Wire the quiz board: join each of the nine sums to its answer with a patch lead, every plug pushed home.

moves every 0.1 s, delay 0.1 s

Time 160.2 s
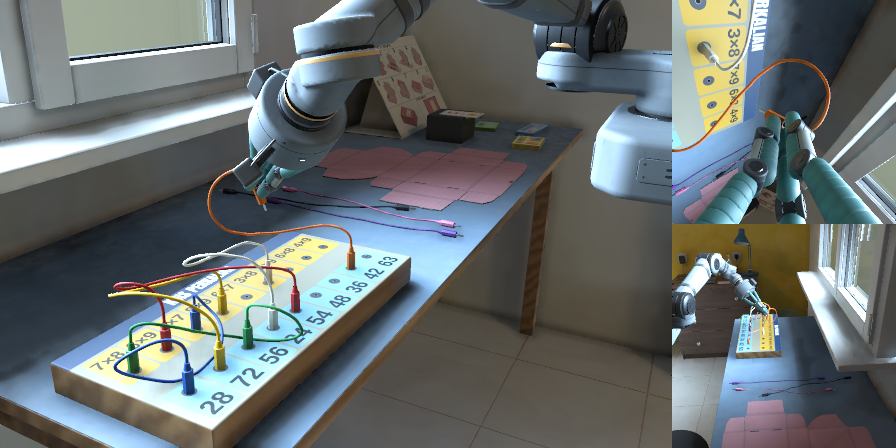C520 R474564458464565567407481469007e539493449

R495523459493519518500
R496537471496511512500
R498544484498505507500
R499537494
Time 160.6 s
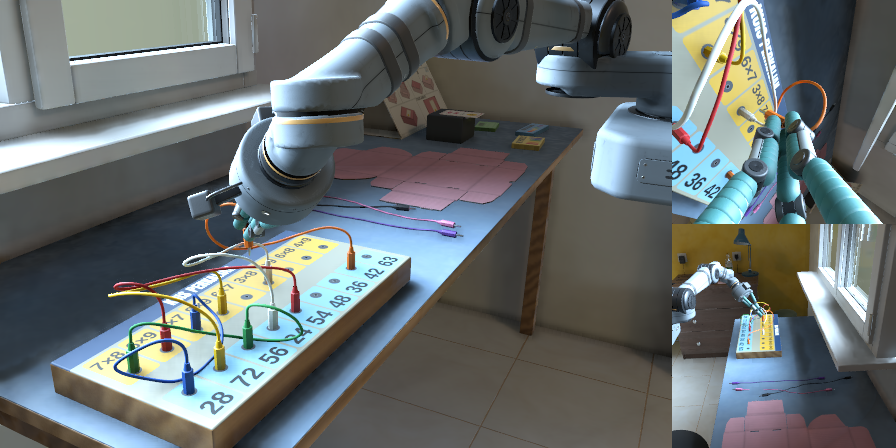C520 R472576442468562571409458495007e535508432

R499524499
R499511500
hold
hold
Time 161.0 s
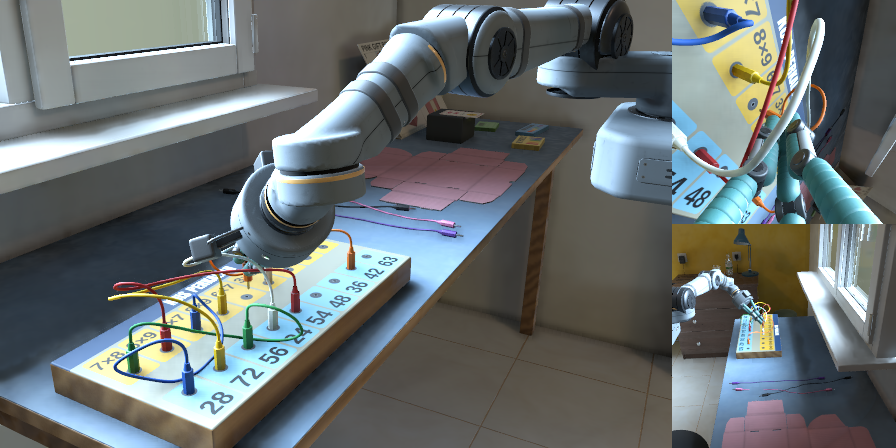C520 R472585442467562571410457496007e534517430

hold
hold
hold
R500502496500500502500
R500504493500500503500
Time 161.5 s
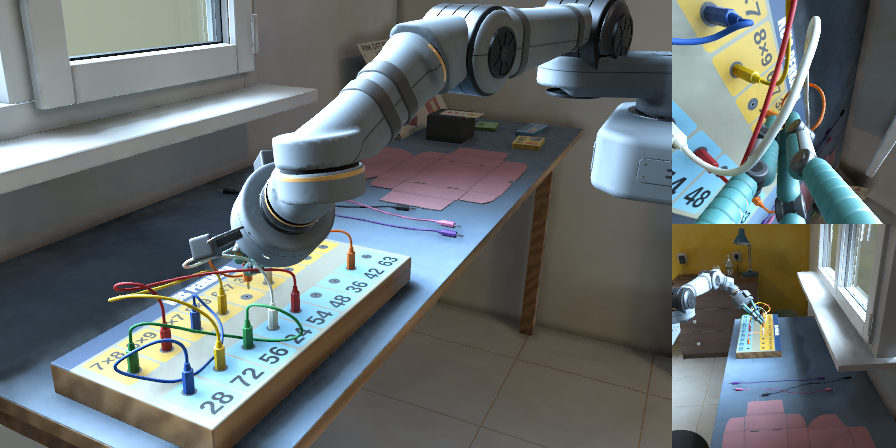C520 R472585442466563570410456496007e534517430

R500505495
R499504500
R499503503
R500503503
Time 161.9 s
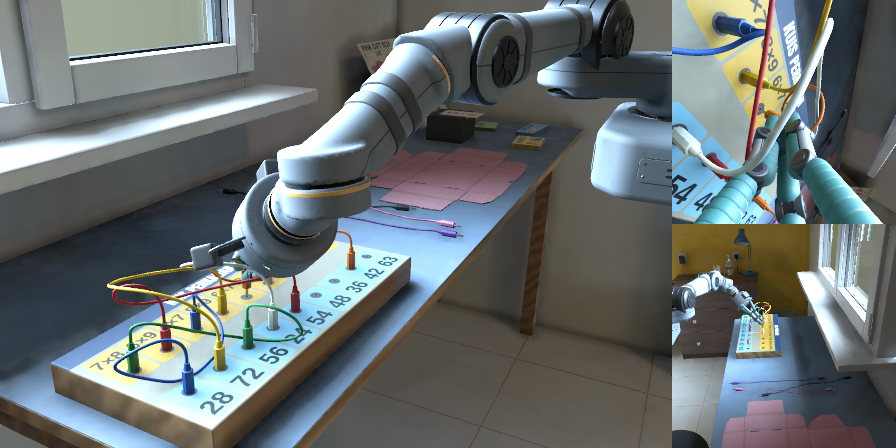C520 R472587440465562571411454496007e535519428

R501505501
R501506500
R500504500
hold
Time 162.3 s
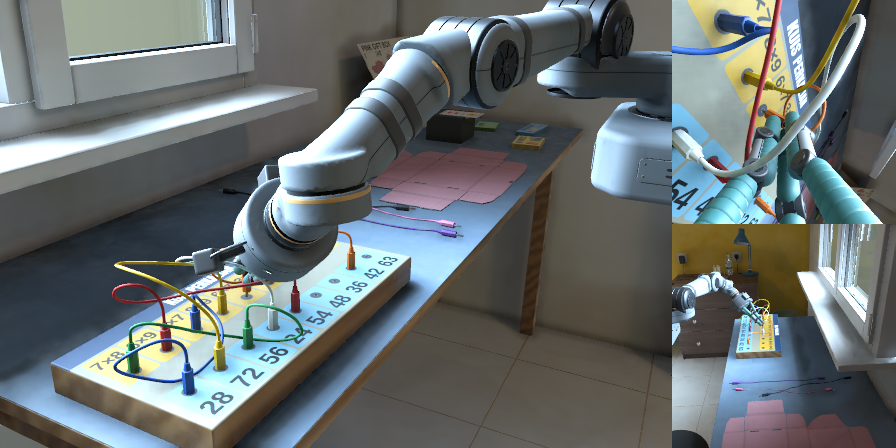C520 R472589441465561571411454496007e535520429

R500501500
hold
hold
R500504500
R500508500500501499500
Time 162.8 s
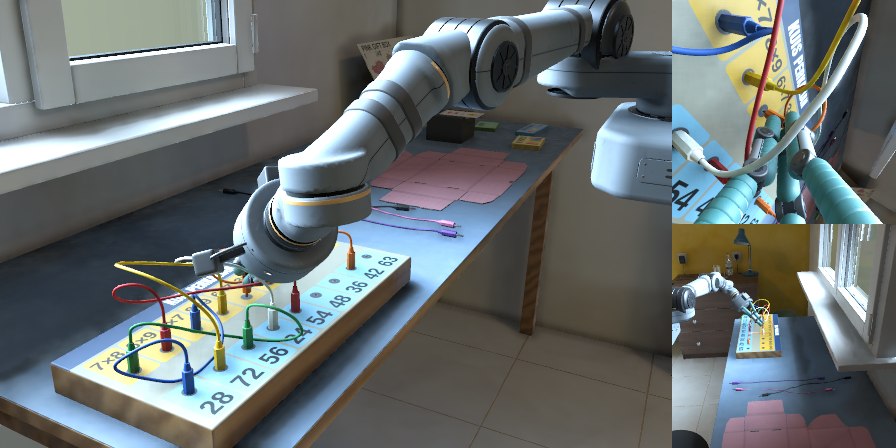C520 R472589441465562571411454496007e535520429

R500510500
R501512500500500498500
R501511501
R501511501
